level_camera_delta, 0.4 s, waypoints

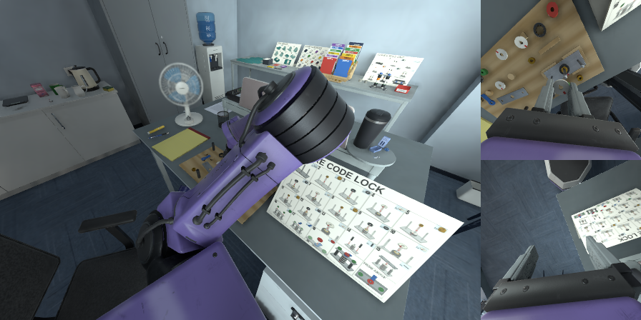R 433 166 9, 0 100 0, -56 0 83, 94. L -15 489 455, 0 100 1, 2 1 -100, 30. Base. Head 56 42. Camera 627, 0 67 74, 100 0 0

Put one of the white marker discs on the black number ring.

R500500500 L503500491500496500470 B500500500
